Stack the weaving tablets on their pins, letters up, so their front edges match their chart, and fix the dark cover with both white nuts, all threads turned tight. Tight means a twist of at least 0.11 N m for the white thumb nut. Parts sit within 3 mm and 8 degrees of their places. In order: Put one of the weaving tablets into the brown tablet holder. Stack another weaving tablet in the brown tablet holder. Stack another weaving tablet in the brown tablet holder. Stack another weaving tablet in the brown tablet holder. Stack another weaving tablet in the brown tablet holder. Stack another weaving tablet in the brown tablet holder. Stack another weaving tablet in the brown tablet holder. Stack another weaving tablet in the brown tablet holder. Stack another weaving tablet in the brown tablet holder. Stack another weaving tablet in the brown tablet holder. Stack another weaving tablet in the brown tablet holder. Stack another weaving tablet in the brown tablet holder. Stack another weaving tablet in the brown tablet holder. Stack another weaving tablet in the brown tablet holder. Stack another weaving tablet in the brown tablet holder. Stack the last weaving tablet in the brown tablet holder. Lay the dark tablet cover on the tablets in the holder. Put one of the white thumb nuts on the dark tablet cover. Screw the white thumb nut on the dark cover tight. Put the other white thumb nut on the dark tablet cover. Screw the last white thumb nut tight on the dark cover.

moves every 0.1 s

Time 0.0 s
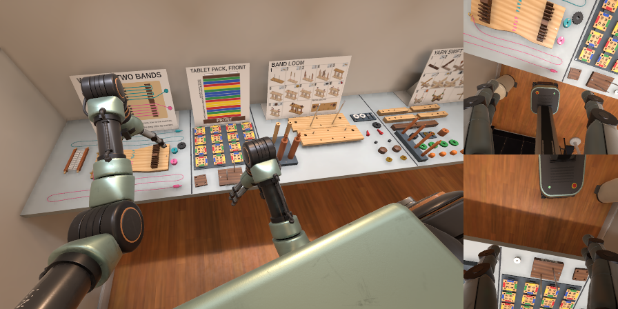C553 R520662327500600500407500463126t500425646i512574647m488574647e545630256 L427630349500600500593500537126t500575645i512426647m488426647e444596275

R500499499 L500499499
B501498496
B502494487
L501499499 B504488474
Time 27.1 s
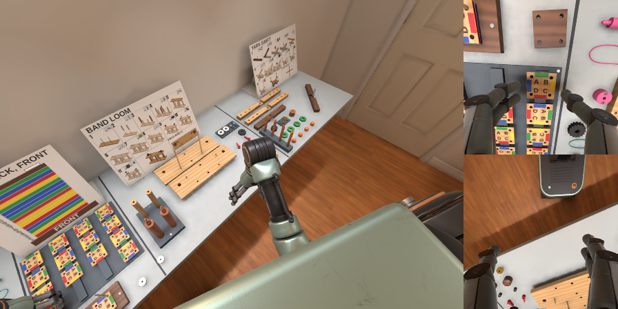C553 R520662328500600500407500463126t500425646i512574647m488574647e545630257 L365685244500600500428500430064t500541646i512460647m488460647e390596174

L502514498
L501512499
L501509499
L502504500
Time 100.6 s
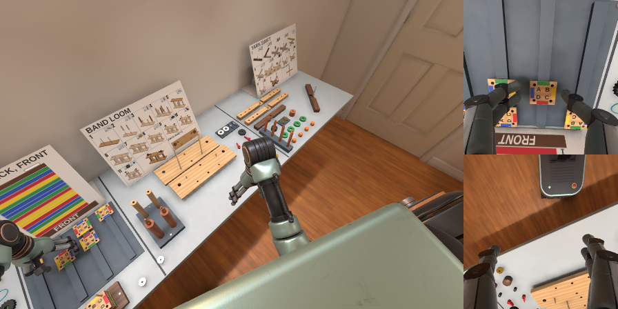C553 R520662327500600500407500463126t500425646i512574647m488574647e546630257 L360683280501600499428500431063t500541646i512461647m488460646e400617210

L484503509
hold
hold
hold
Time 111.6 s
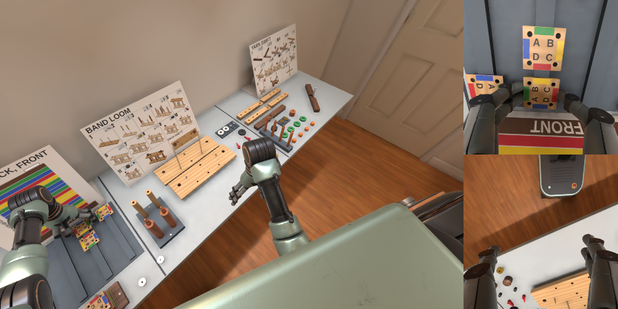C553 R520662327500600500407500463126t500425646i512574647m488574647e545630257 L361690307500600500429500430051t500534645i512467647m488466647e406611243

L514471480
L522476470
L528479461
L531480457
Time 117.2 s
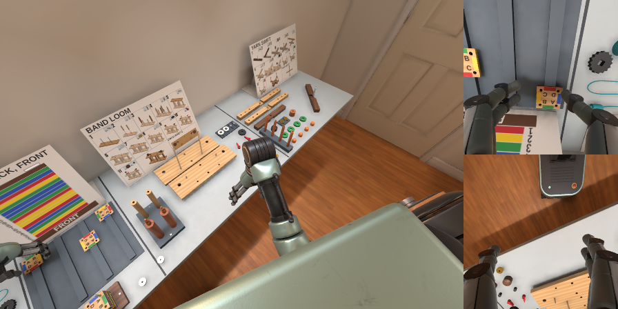C553 R520662327500600500407500463126t500425646i512574647m488574647e546630257 L337682277500600502429501430064t500541645i512460647m488460647e390608218

L476503507498501501500
L489501503
hold
L501499498
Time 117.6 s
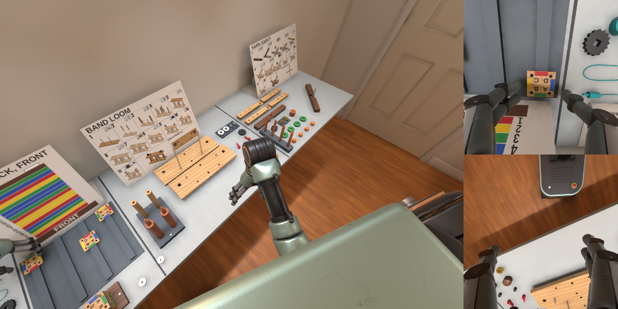C553 R520662327500600500407500463126t500425646i512574647m488574647e546630257 L331683278500600500428500431064t500541645i512460647m488460647e389605227

hold
hold
L502504499
L502509499
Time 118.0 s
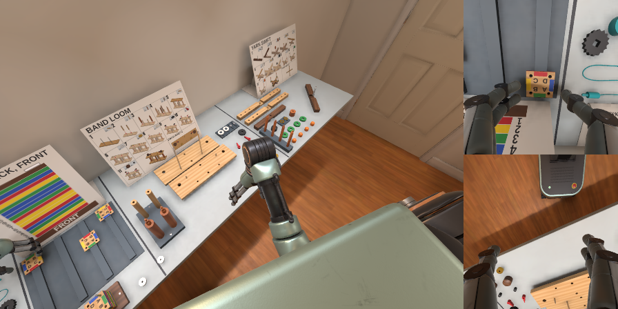C553 R520662327500600500407500463126t500425646i512574647m488574647e546630257 L331684279500600500428500431064t500541645i512460647m488460647e389605228

L502513499
L502513499
L502512498
L502509498
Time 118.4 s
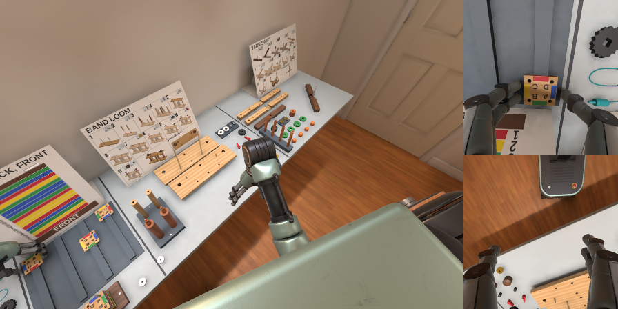C553 R520662327500600500407500463126t500425646i512574647m488574647e546630257 L331690278500600500428500431064t500541645i512460647m488460647e389604231

hold
hold
hold
Lt500495500i500505500m500505500
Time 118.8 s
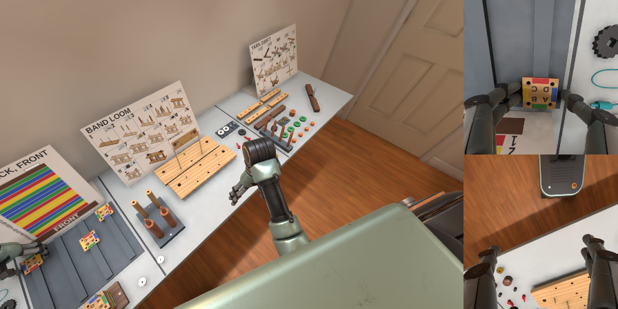C553 R520662327500600500407500463126t500425646i512574647m488574647e546630257 L331691278500600500428500431063t500541645i512460647m488460647e390604232

hold
Lt500495500i500505500m500505500
Lt500495500i500505500m500505500
Lt500495500i500505500m500505500
Lt500499500i500501500m500501500
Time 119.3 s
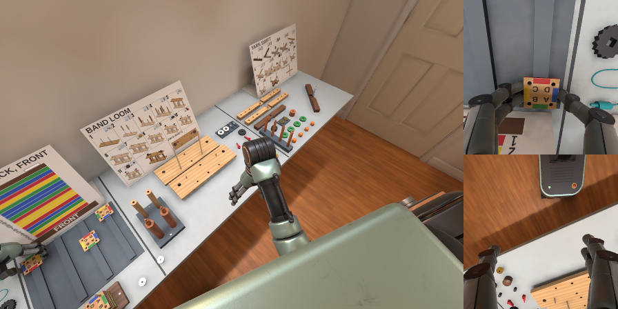C553 R520662327500600500407500463126t500425646i512574647m488574647e546630257 L331691278500600500428500431051t500535645i512466646m488466647e390604232

Lt500496499i500502499m500503499
Li500503499
Lt500495499i500504499m500504499
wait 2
L504487499
L508477497
L518474492
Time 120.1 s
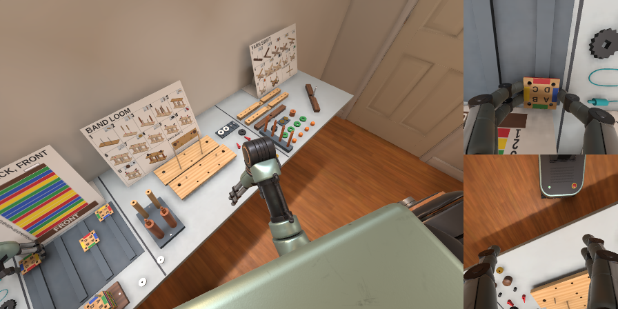C553 R520662327500600500407500463126t500425646i512574647m488574647e546630257 L332687278499600500428500431051t500534645i512467646m488467646e390606226

L529478488
L537481486
L543482485
L549482484
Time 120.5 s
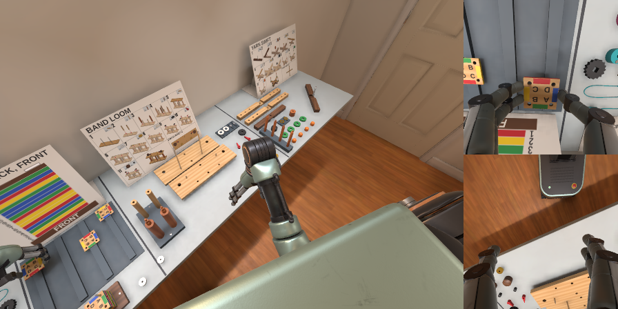C553 R520662327500600500407500463126t500425646i512574647m488574647e546630257 L345679273499600500428499431051t500534645i512467646m488467646e392610209

L552483483
L552483482500499499500
L551483482
L550483483
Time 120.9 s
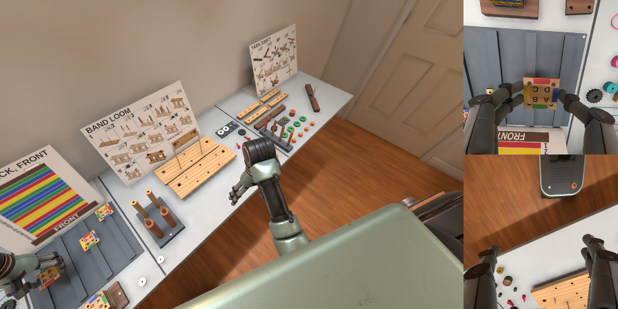C553 R520662328500600500407500463126t500425646i512574647m488574647e545630257 L366673265499600500429499430051t500534645i512467646m488467646e393609191

L550484483
L551485482
L551487480
L550490478
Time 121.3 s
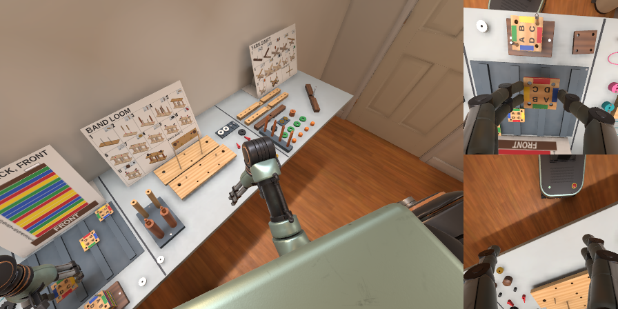C553 R520662328500600500407500463126t500425646i512574647m488574647e545630257 L386667258499600500429499430051t500534645i512467646m488467646e395605179

L548497476
L541504477
L531508482
L520508488
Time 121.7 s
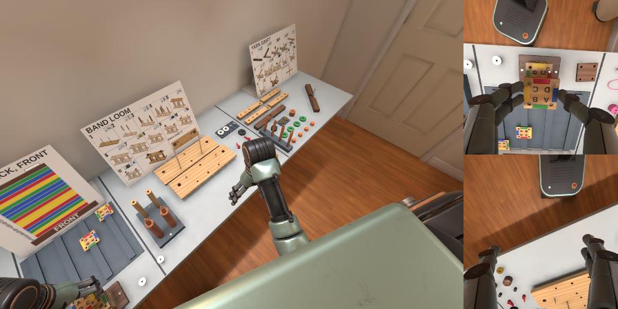C553 R520662328500600500407500463126t500425646i512574647m488574647e545630258 L402668249500600500429500430051t500534645i512467646m488467646e403606170

L510505495
hold
L500500500
hold
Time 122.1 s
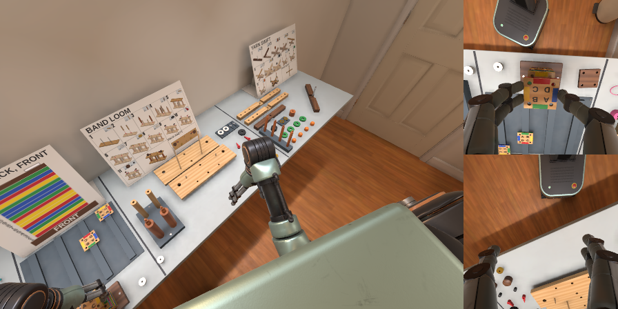C553 R520662328500600500407500463126t500425646i512574647m488574647e545630257 L405669248500600500429500430051t500534645i512467646m488467646e407607169

hold
L502501499
L502503499500500501500
L502504499
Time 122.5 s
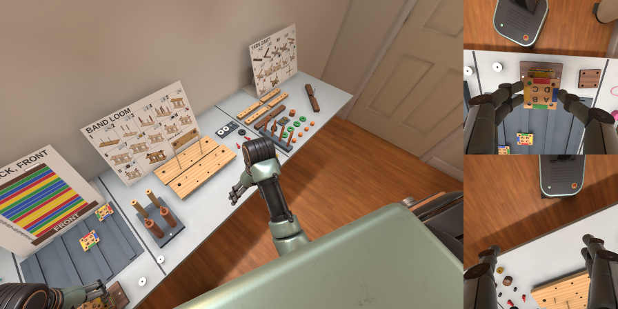C553 R520662328500600500407500463126t500425646i512574647m488574647e545630258 L405670248500600500429500430051t500534645i512467646m488467646e408608169

L502504499
L501504499
L501504499
L501503499
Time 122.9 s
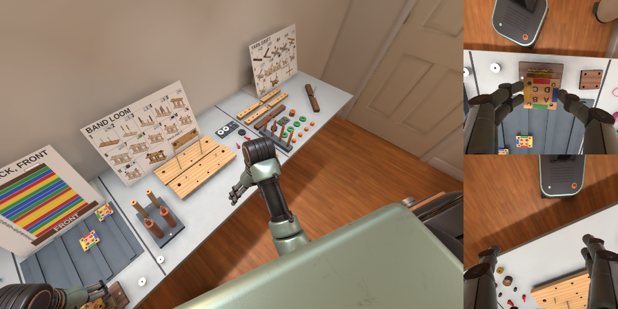C553 R520662328500600500407500463126t500425646i512574647m488574647e545630257 L405672248499600500429499430051t500534645i512467646m488467646e410610169

L501503500
L501503500
L501504499
L501508499
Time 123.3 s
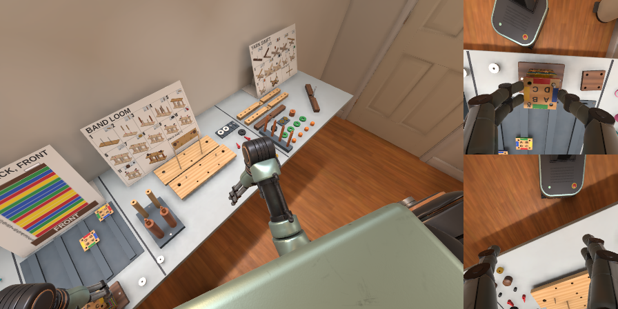C553 R520662328500600500407500463126t500425646i512574647m488574647e545630257 L405674248499600500429499430051t500534645i512467646m488467646e412611169

L501511499t500496500i500502500m500503500
L501509500t500499500i500501500m500501500
L501504499t500501500i500499500m500499500
Lt500502500i500498500m500498500
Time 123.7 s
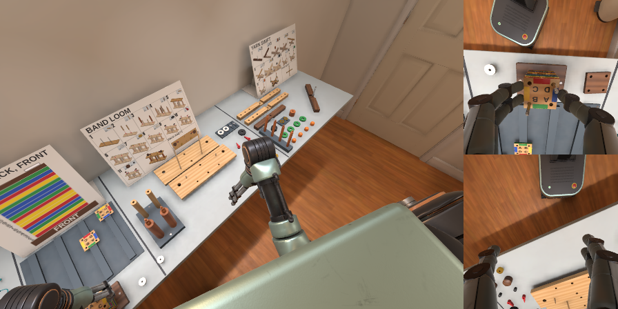C553 R520662328500600500407500463126t500425646i512574647m488574647e545630257 L405678248499600500429499430052t500535646i512466646m488466647e415613170

Lt500503500i500496500m500496500
Lt500504500i500495500m500495500
Lt500504500
Lt500503500i500497500m500497500
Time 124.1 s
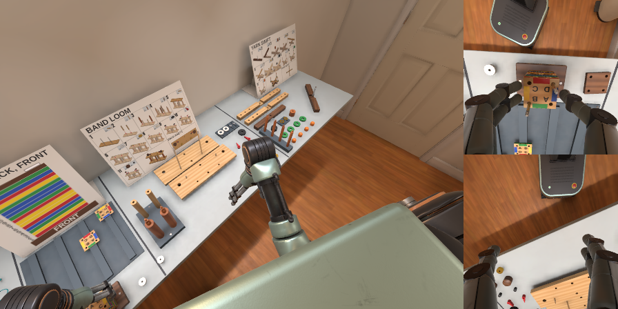C553 R520662328500600500407500463126t500425646i512574647m488574647e545630258 L405678248499600500429499430060t500539645i512462646m488462647e415613169

L497496503t500502500
L490489511
L480484522
L470487532
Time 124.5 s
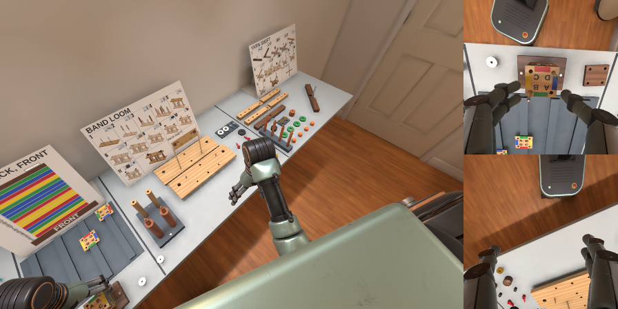C553 R520662328500600500407500463126t500425646i512574647m488574647e545630258 L401674252499600500429499430063t500541645i512461646m488461647e411613174

L466493541
L471501548
L478505553
L484507555
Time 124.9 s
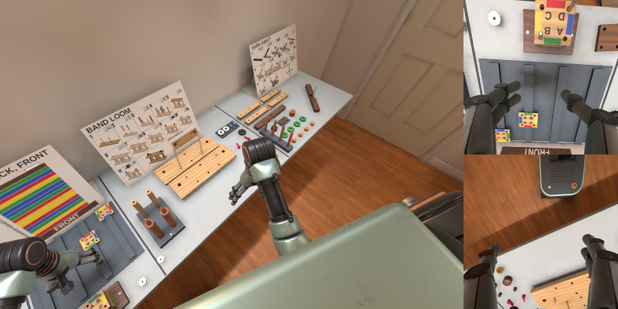C553 R520662328500600500407500463126t500425646i512574647m488574647e546630257 L389674271500600499429500430063t500541645i512461646m488461647e411621195

L487508556
L487509555
L487509556
L486509555
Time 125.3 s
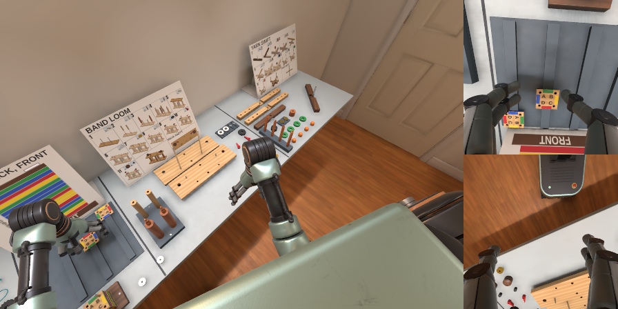C553 R520662327500600500407500463126t500425646i512574647m488574647e545630257 L383678294500600499429499430063t500541645i512461646m488460647e415624222

L486509554
L487508552
L488507547
L491506537501501500500
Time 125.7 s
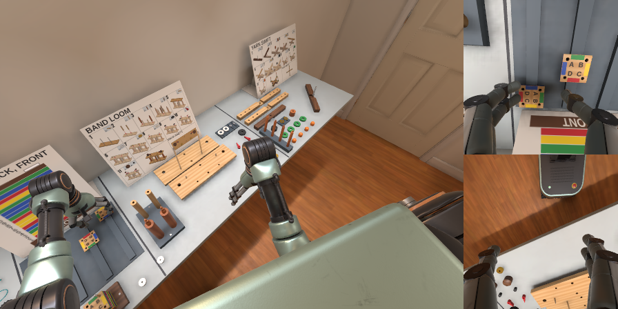C553 R520662327500600500407500463126t500425646i512574647m488574647e545630257 L377682316500600499429499430063t500541645i512461646m488460647e415615246

L494504524
L497501510
L500499502
hold
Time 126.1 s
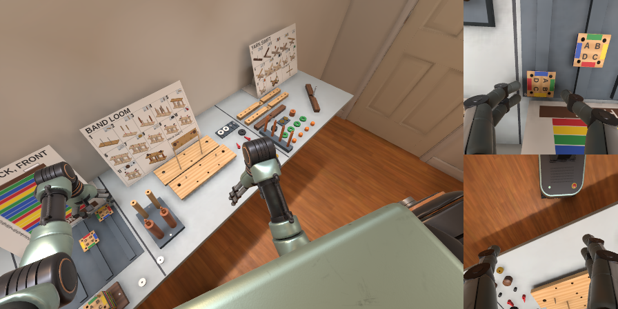C553 R520662327500600500407500463126t500425646i512574647m488574647e545630256 L376683322500600500428500431063t500541645i512461646m488460647e413610253

hold
L501504498
L502510498
L502514498
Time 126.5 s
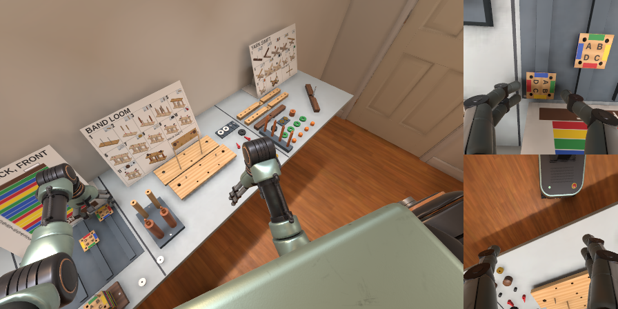C553 R520662327500600500407500463126t500425646i512574647m488574647e545630257 L376685322500600500428500431063t500541645i512461646m488460647e414610254

L501513498
L501512498
L501509498
L501505499
